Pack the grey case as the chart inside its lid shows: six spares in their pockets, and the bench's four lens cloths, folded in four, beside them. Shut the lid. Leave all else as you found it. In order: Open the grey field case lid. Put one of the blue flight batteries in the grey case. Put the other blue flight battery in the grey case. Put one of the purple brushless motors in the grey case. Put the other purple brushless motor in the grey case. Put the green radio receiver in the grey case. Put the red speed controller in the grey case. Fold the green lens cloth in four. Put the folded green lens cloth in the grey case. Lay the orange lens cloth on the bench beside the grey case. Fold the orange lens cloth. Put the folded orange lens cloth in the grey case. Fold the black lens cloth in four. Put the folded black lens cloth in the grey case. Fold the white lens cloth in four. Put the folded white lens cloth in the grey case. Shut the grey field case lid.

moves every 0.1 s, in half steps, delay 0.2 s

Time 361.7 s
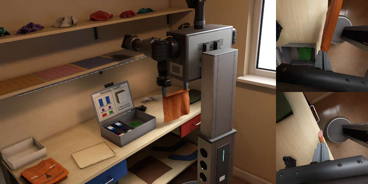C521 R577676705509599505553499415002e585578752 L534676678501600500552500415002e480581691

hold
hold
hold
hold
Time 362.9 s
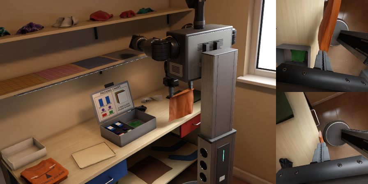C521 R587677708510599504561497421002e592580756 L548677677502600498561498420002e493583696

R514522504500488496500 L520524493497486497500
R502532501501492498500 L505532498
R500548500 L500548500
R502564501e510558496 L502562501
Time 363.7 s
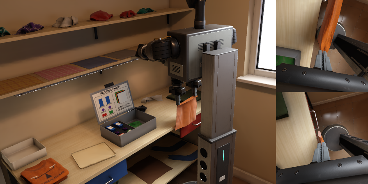C521 R594695711511599504569495428002e601596759 L557695676504600496569494428002e502600697

R497566501e533562490 L497566501502500501500e489570469
R496556505501500503500e539560490 L495556502e491550475
R487548516e529544493 L487548516502500501500e491530481
R475546528503500503500 L473546528503500503500e482520486
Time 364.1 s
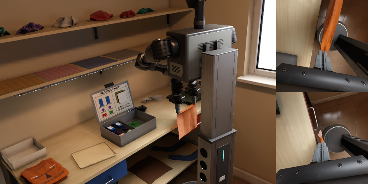C521 R593710711512599504569494428002e606610757 L557710676503600496569495428002e500615691

R460542542503500503500 L460542542e475510487
R453538549503498503500 L451538549504500502500e471502487
R447532553503498503500 L447532553504500502500e470498489
R447526553503500503500 L448526556504500502500e473494493
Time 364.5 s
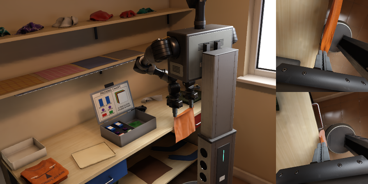C521 R587720717510599505569497428002e610617755 L551720682502600498569497428002e497620688

R452518551504500502500 L451518553e473498491
R455510550 L455512550502500501500e472506484
R453508549 L454510548e474506485
R451506549 L452508547
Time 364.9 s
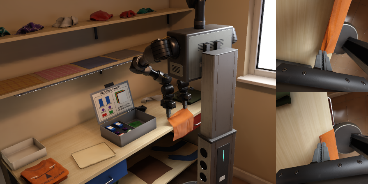C521 R576725728509599507569499428002e607617754 L540725694501600499569499428002e491619686

R453506549 L450506551
R452506551 L452504551
R454506552 L455504550
R453504549 L453504549
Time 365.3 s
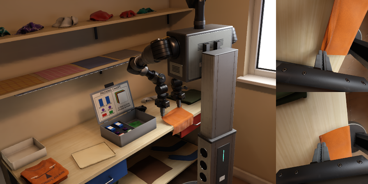C521 R566727738509599507569499428002e602616753 L530727704501600500569499428002e486619683

R453504549 L453504549
R453504549 L453504549e505490509
R453502549 L453504549e508494508
R455502550 L453502549e506506501
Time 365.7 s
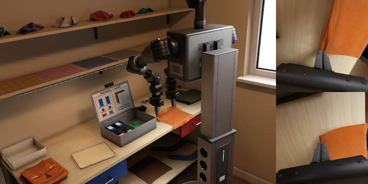C521 R556728749508599507569499428002e595616749 L520728714501600500569499428002e485617684

R455504550 L453502549
R457504545 L457502545
R470500531 L472500529
hold
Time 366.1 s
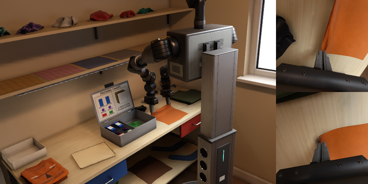C521 R547729759508599507569499428002e586617742 L510728725501600500569499428002e487617684

L500500500
L500500500501498503500
L500500500
R500500500499500502500
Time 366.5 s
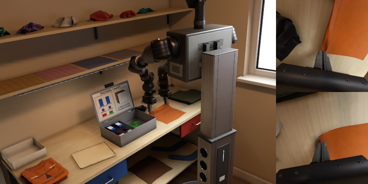C521 R544728762508599507569500428002e581619737 L508728727501600500569499428002e489618685

hold
hold
hold
hold
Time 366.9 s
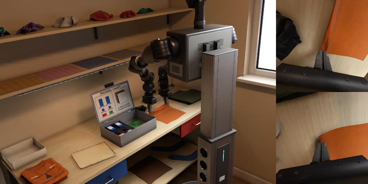C521 R544728762507599507569500428002e582619738 L508728727500600500570500428002e489618685

hold
L498500499
R501498498
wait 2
R500500500
